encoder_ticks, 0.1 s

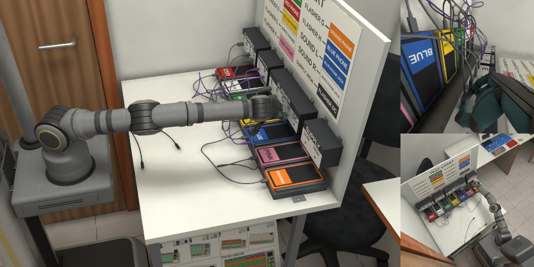R joints 26 72 51 35 6 49 -127, 742 1 927, 73 2 -68, 2 100 6, 5, tips 15 27 90, 16 51 92, 6 38 52. Torso joints 486. Base. Camera 256 -980 1760, 16 74 -65, 98 -22 -1
2345,2871,2625,2449,2116,2611,606,5,15,27,90,16,51,92,6,38,52,486,0,0,2048

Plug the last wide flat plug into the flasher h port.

2342,2885,2633,2432,2119,2607,587,0,17,48,78,20,30,76,6,38,52,486,0,0,2048
